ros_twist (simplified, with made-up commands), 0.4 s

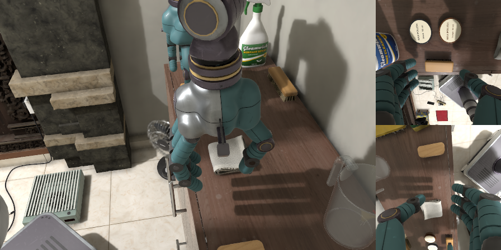R 473 -502 121, 5 -4 -100, -60 80 -7, 79, tips 0 -55 232, 37 53 234, 0 52 235, -37 53 234. L 744 -216 95, 0 1 -100, -73 -68 -1, 131, tips 0 81 232, 37 -79 235, 0 -78 235, -37 -78 235. Camera 97 -714 631, 58 46 -67, 59 -81 -4

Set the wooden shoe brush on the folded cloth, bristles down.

right_twist: {linear: {x: -0.197, y: -0.062, z: 0.025}, angular: {x: 0.00, y: -0.02, z: -0.13}}
right_gripper: {position: 0.080}
right_thumb: {thumb_x: 0.000, thumb_y: 0.000, thumb_z: 0.000}
right_index: {index_x: 0.000, index_y: 0.000, index_z: 0.000}
right_middle: {middle_x: 0.000, middle_y: 0.000, middle_z: 0.000}
right_ring: {ring_x: 0.000, ring_y: 0.000, ring_z: 0.000}
left_twist: {linear: {x: -0.001, y: 0.002, z: -0.019}, angular: {x: 0.01, y: 0.01, z: 0.00}}
left_gripper: {position: 0.132}
left_thumb: {thumb_x: 0.000, thumb_y: 0.000, thumb_z: 0.000}
left_index: {index_x: 0.000, index_y: 0.000, index_z: 0.000}
left_middle: {middle_x: 0.000, middle_y: 0.000, middle_z: 0.000}
left_ring: {ring_x: 0.000, ring_y: 0.000, ring_z: 0.000}
